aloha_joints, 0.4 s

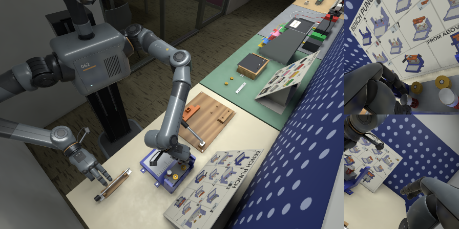R joints -18 88 -23 136 -27 -36 103, 479 -245 140, 49 8 -87, 86 13 50, 96, tips 17 -13 122, 29 106 123, 6 107 125, -13 40 67. L joints 88 31 -92 70 -120 87 -82, 623 76 83, -8 15 -98, -77 -64 -4, 8, tips 17 -29 123, 25 -62 125, 6 -45 65, -13 -42 59. Torso joints 672. Base. Camera 821 -183 874, -44 40 -80, 64 77 4
[1.531, 0.538, -1.603, 1.215, -2.091, 1.519, -1.427, 0.08, 0.017, -0.029, 0.123, 0.025, -0.062, 0.125, 0.006, -0.045, 0.065, -0.013, -0.042, 0.059, -0.313, 1.537, -0.404, 2.375, -0.478, -0.629, 1.789, 1.00, 0.017, -0.013, 0.122, 0.029, 0.106, 0.123, 0.006, 0.107, 0.125, -0.013, 0.040, 0.067, 0.672, 0.000, 0.000, 0.000]

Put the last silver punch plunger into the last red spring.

[1.530, 0.538, -1.604, 1.214, -2.091, 1.518, -1.426, 0.11, 0.017, -0.027, 0.124, 0.025, -0.064, 0.125, 0.006, -0.045, 0.066, -0.014, -0.042, 0.059, -0.313, 1.537, -0.404, 2.375, -0.477, -0.629, 1.789, 1.00, 0.017, -0.013, 0.122, 0.029, 0.106, 0.124, 0.006, 0.107, 0.125, -0.013, 0.040, 0.067, 0.672, 0.000, 0.000, 0.000]
